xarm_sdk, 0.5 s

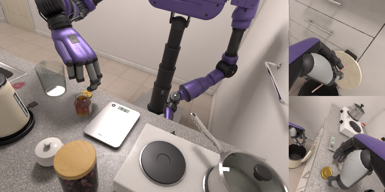R 799 -227 1005, 0 0 -100, 27 96 0, 75, tips 26 31 218, 41 132 219, 11 132 219, -17 71 116, -37 68 104. L 608 98 579, 57 -57 -59, -71 -71 0, 3, tips 26 -66 217, 41 -97 219, 11 -94 219, -17 -74 100, -38 -72 91. Camera 1314 234 1489, -74 -22 -63, -40 91 14
right.set_servo_cartesian([799.0, -226.8, 1005.2, -179.8, 0.1, 164.1])
right.set_gripper_position(379)
right.move_thumb(26.4, 31.2, 217.8)
right.move_index(41.4, 132.2, 219.4)
right.move_middle(10.6, 132.3, 219.3)
right.move_ring(-17.2, 70.6, 115.7)
right.move_little(-37.2, 68.4, 104.2)
left.set_servo_cartesian([608.2, 97.8, 579.1, -179.8, -54.1, -45.1])
left.set_gripper_position(14)
left.move_thumb(26.4, -66.4, 217.3)
left.move_index(41.4, -96.8, 219.4)
left.move_middle(10.5, -93.9, 219.1)
left.move_ring(-17.4, -74.0, 100.3)
left.move_little(-38.1, -71.9, 91.3)

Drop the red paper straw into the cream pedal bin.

right.set_servo_cartesian([799.2, -228.4, 950.9, -179.8, 0.1, 164.2])
right.set_gripper_position(378)
right.move_thumb(26.3, 31.7, 217.8)
right.move_index(41.4, 132.3, 219.4)
right.move_ring(-17.3, 70.6, 115.6)
right.move_little(-37.2, 68.5, 103.4)
left.set_servo_cartesian([608.3, 97.7, 578.9, -179.8, -54.1, -45.1])
left.set_gripper_position(118)
left.move_thumb(26.5, -53.1, 217.4)
left.move_index(41.4, -110.3, 219.4)
left.move_middle(10.6, -109.6, 219.1)
left.move_ring(-17.4, -72.9, 103.3)
left.move_little(-38.1, -71.4, 95.3)
